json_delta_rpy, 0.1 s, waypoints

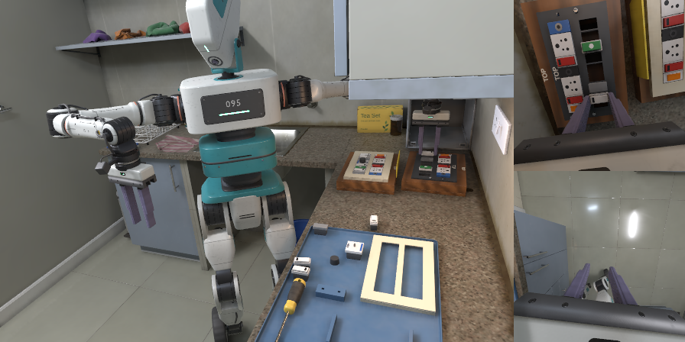R 420 -301 174, 0 0 -100, -61 -79 0, 46. L 35 765 74, 0 0 -100, -56 -83 0, 44. Base. Camera 1340 -59 666, -92 8 -39, 14 98 -11

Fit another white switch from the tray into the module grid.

{"right": {"position": {"x": 0.1, "y": 0.5, "z": 0.0}, "rotation": {"roll": 0.2, "pitch": 0.4, "yaw": -0.5}}, "left": {"position": {"x": 0.1, "y": 0.0, "z": -21.8}, "rotation": {"roll": -0.1, "pitch": -0.5, "yaw": 0.0}, "grip": 0.26}}
